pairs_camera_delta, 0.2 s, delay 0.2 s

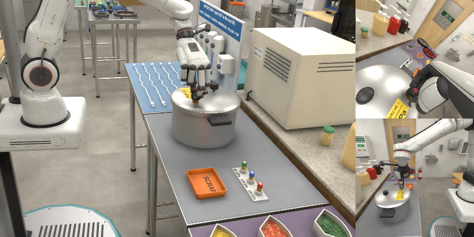R 69 -103 1321, -5 88 47, 40 45 -80, 26, tips 22 42 176, 33 90 178, 8 89 178, -14 61 79, -31 60 72. Base. Camera 735, 5 -89 -46

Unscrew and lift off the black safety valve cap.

position x=+0 y=-1 z=-1 rotation rx=+2.4 ry=-36.8 rz=-20.1 grip=-15 thumb thumb_x=+2 thumb_y=+24 thumb_z=-8 index index_x=-2 index_y=-13 index_z=-4 middle middle_x=-1 middle_y=-12 middle_z=-5 ring ring_x=+0 ring_y=+0 ring_z=+0 little little_x=+1 little_y=+0 little_z=+0 | base forward=+0 left=+0 turn_left=+0.0
